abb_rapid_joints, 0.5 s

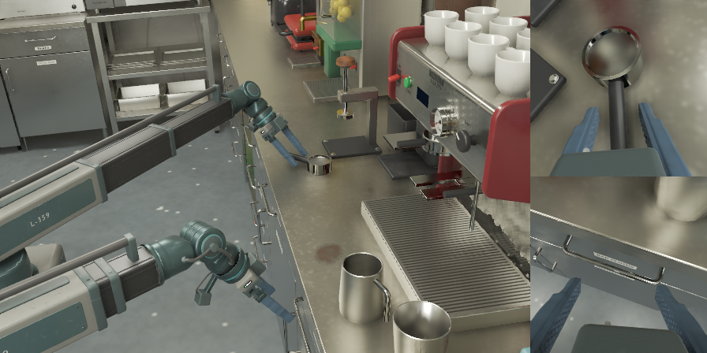R joints -30 17 50 -10 -56 18, 589 100 13, 56 15 -82, 26 -97 0, 80. L joints 47 210 222 39 -82 -100, 751 704 24, 56 -32 -77, -69 -69 -21, 42. Torso joints 599. Camera 479 -788 786, 10 87 -48, 99 -14 -6
T_ROB_R: MoveAbsJ [-29.8,17.1,50.1,-10.1,-56.1,17.9], vmax, fine, tool0;
T_ROB_R: g_MoveTo 80.0;
T_ROB_L: MoveAbsJ [47.1,210.2,222.3,39.4,-81.8,-99.7], vmax, fine, tool0;
T_ROB_L: g_MoveTo 42.3;
Set_torso [598.5];

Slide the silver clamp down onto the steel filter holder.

T_ROB_L: MoveAbsJ [46.9,211.7,223.8,39.3,-82.1,-99.8], vmax, fine, tool0;
T_ROB_L: g_MoveTo 3.0;
